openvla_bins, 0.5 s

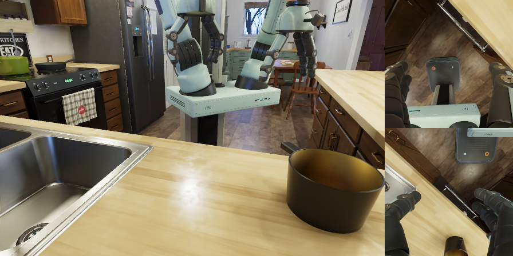R 10 -221 713, -1 93 38, 92 -14 37, 104, tips 0 -67 177, 15 60 178, -15 60 178. L 286 -167 696, 0 93 37, -89 16 -42, 152, tips 0 92 177, 15 -91 178, -15 -91 178. Camera 1218, 0 -93 -37

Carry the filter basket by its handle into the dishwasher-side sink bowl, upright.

165 178 59 128 137 130 134 128 139 128 128 119 128 128 119 128 128 128 128 128 128 128 255 128 128 128 128 128 128 128 128 128
